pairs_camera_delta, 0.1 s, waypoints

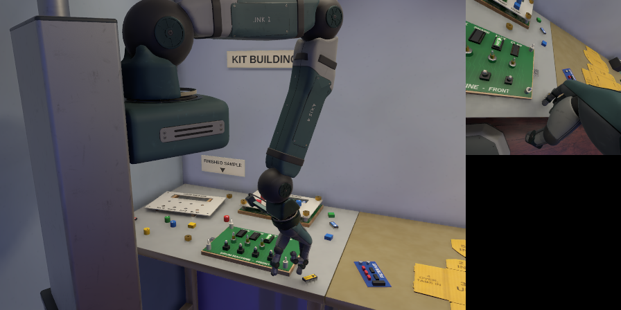R 133 277 911, -23 97 12, 85 14 52, 41, tips 15 8 124, 15 85 125, 7 44 74. Base. Camera 550, -1 -97 -26

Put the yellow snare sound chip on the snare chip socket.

position x=+6 y=+0 z=-1 rotation rx=+1.8 ry=+1.8 rz=-2.5 grip=+1 thumb thumb_x=+0 thumb_y=-1 thumb_z=+0 index index_x=+0 index_y=+0 index_z=+0 middle middle_x=-1 middle_y=+0 middle_z=+0 | base forward=+0 left=+0 turn_left=+0.0
